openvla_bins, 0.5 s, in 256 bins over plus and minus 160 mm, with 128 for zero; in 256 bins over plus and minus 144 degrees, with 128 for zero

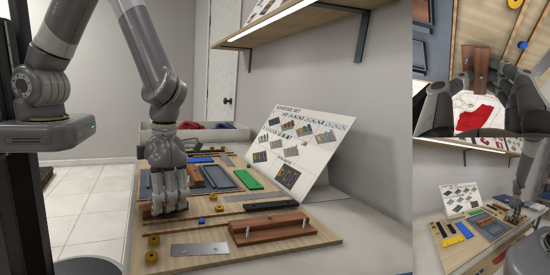R -107 163 570, -4 97 23, 44 22 -87, 27, tips 0 -27 175, 30 24 178, 0 24 178, -30 24 178. Base. Camera 341, 4 -97 -23

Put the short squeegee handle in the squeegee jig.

123 97 154 128 114 124 20 128 128 128 128 128 128 128 128 128 128 128 128 128 128 128
